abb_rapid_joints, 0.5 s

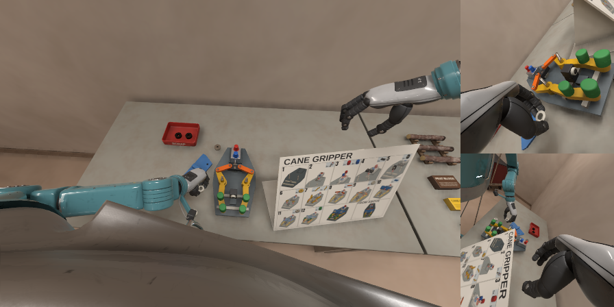R joints 86 57 -74 100 110 -70 -39, 464 -210 1112, 1 0 -100, 19 98 0, 44, tips 15 17 124, 24 76 125, 7 76 125. L joints 8 53 -58 133 -4 -66 63, 295 184 844, 0 0 -100, -98 20 0, 17, tips 15 -31 124, 24 -62 126, 6 -62 125. Torso joints 383. Base. Head 16 57. Camera 111 19 1425, 52 15 -84, 27 -96 0
T_ROB_R: MoveAbsJ [85.6,56.7,-73.8,99.6,109.5,-69.9,-39.5], vmax, fine, tool0;
T_ROB_R: g_MoveTo 43.7;
T_ROB_R: Set_thumb [15.0,17.4,124.4];
T_ROB_R: Set_index [23.7,76.2,125.2];
T_ROB_R: Set_middle [6.8,75.9,125.2];
T_ROB_L: MoveAbsJ [7.6,53.4,-57.8,132.5,-4.2,-65.9,63.2], vmax, fine, tool0;
T_ROB_L: g_MoveTo 16.5;
T_ROB_L: Set_thumb [14.8,-30.5,124.2];
T_ROB_L: Set_index [24.0,-62.2,125.7];
T_ROB_L: Set_middle [6.3,-61.8,124.7];
Set_torso [382.5];
Set_base [0.0,0.0,0.0];
Set_head [16.0,57.3];

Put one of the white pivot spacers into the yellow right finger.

T_ROB_R: MoveAbsJ [85.6,56.7,-73.8,99.5,109.5,-69.9,-39.5], vmax, fine, tool0;
T_ROB_R: g_MoveTo 43.6;
T_ROB_R: Set_thumb [15.3,17.0,124.3];
T_ROB_R: Set_index [23.7,76.0,125.2];
T_ROB_R: Set_middle [6.7,76.6,125.0];
T_ROB_L: MoveAbsJ [31.6,48.9,-63.7,131.8,27.7,-62.6,30.3], vmax, fine, tool0;
T_ROB_L: g_MoveTo 1.2;
T_ROB_L: Set_thumb [16.8,-45.0,120.3];
T_ROB_L: Set_index [22.6,-53.7,123.2];
T_ROB_L: Set_middle [6.4,-55.8,122.7];
